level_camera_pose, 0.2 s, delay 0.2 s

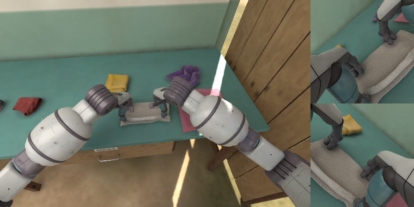R 28 624 458, 2 100 -5, -30 5 95, 60, tips 22 21 153, 30 101 154, 6 103 154. L -146 624 434, -1 100 -4, -13 -4 -99, 60, tips 22 -22 153, 30 -102 154, 6 -103 154. Base. Head -6 52. Camera 1450, 0 78 62, 100 0 0
R507656364502600495470505595060t500500500i500500500m500500500 L464656359499600496487496401060t500500500i500500500m500500500 B500500500 E500500

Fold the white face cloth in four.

R508657363502600496469504595027t501520497i500485499m499489500 L463657357499600496487496401028t500481498i500514500m500511500
